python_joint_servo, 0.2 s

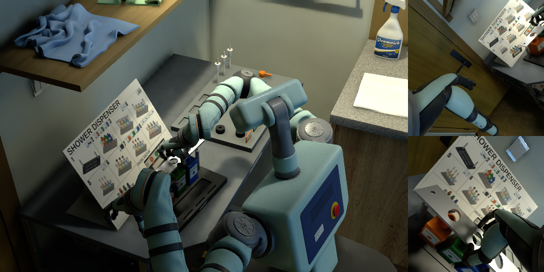R joints 106 44 -67 120 108 -123 139, 472 -15 139, 0 -1 -100, 100 -1 0, 24, tips 13 15 91, 13 66 91, 5 38 53. L joints 130 131 -62 128 156 -120 72, 302 384 315, 0 0 -100, -100 0 0, 81, tips 13 10 103, 18 -89 104, 3 -90 105. Torso joints 159. Base. Camera -395 1083 1329, 44 -65 -61, -84 -55 -2
right.servo_j([1.855, 0.764, -1.166, 2.090, 1.884, -2.148, 2.425])
right.gripper.move(0.024)
right.move_thumb(0.013, 0.015, 0.091)
right.move_index(0.013, 0.066, 0.091)
right.move_middle(0.005, 0.038, 0.053)
left.servo_j([2.264, 2.295, -1.078, 2.234, 2.719, -2.090, 1.258])
left.gripper.move(0.081)
left.move_thumb(0.013, 0.010, 0.103)
left.move_index(0.018, -0.089, 0.104)
left.move_middle(0.003, -0.090, 0.105)
torso.move(0.159)
base.move(0.000, 0.000, 0.000)

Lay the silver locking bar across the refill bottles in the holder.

right.servo_j([1.855, 0.770, -1.165, 2.095, 1.887, -2.148, 2.425])
right.gripper.move(0.009)
right.move_thumb(0.014, 0.028, 0.087)
right.move_index(0.015, 0.053, 0.087)
